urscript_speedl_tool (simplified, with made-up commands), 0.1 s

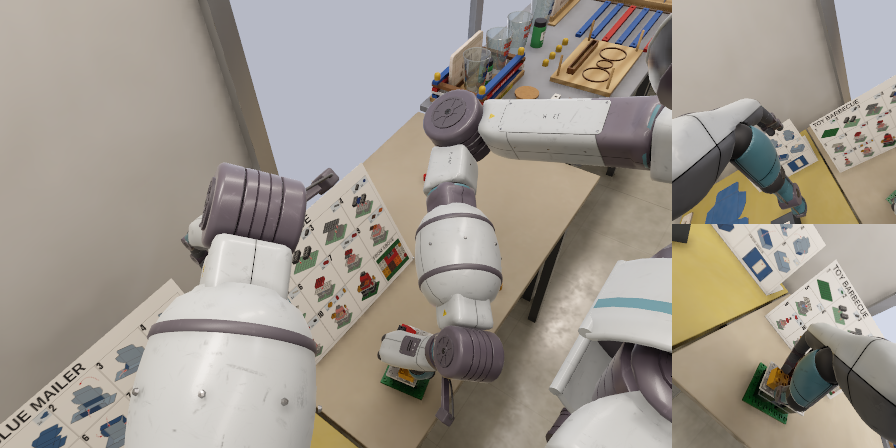R 31 951 459, 12 97 23, -87 -1 49, 12, tips 21 36 153, 23 82 155, 9 56 78. L -194 547 409, 0 100 0, 77 0 -64, 119, tips 22 14 152, 30 -130 154, 6 -130 154. Base. Camera 1052, -9 74 67, 99 12 0

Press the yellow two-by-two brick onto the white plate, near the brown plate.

right: speedl(in_tool([0.006, 0.001, 0.010, 0.00, 0.00, 0.00]), a=5)
right: rq_move(255)
right: set_thumb([0.000, 0.000, 0.000])
right: set_index([0.000, 0.000, 0.000])
right: set_middle([0.000, 0.000, 0.000])
left: speedl(in_tool([0.000, 0.000, 0.000, 0.00, 0.00, 0.00]), a=5)
left: rq_move(0)
left: set_thumb([0.000, 0.000, 0.000])
left: set_index([0.000, 0.000, 0.000])
left: set_middle([0.000, 0.000, 0.000])
set_base([0.000, 0.000, 0.00])
